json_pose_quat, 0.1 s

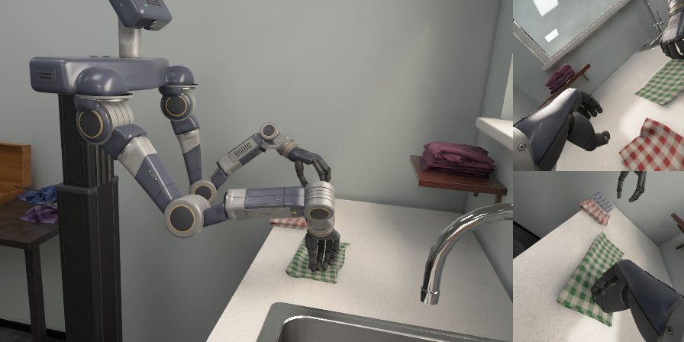R 591 -107 930, 0 0 -100, 4 100 0, 0, tips 14 41 123, 21 51 126, 4 49 125, -13 51 122, -27 53 109. L 540 257 1032, 40 -15 -91, -85 31 -42, 38, tips 15 -20 124, 21 -73 125, 4 -73 125, -13 -74 121, -28 -76 109. Base. Camera 688 -1157 1442, -23 94 -25, 97 25 5
{"right": {"position": [0.591, -0.107, 0.930], "rotation": [0.001, -0.020, -1.000, 0.002], "gripper": 0.000, "thumb": [0.014, 0.041, 0.123], "index": [0.021, 0.051, 0.126], "middle": [0.004, 0.049, 0.125], "ring": [-0.013, 0.051, 0.122], "little": [-0.027, 0.053, 0.109]}, "left": {"position": [0.540, 0.257, 1.032], "rotation": [0.123, -0.560, 0.799, -0.179], "gripper": 0.038, "thumb": [0.015, -0.020, 0.124], "index": [0.021, -0.073, 0.125], "middle": [0.004, -0.073, 0.125], "ring": [-0.013, -0.074, 0.121], "little": [-0.028, -0.076, 0.109]}, "base": [0.000, 0.000, 0.000]}

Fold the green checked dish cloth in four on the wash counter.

{"right": {"position": [0.591, -0.106, 0.927], "thumb": [0.015, 0.043, 0.122], "index": [0.021, 0.050, 0.124], "ring": [-0.013, 0.051, 0.121]}}
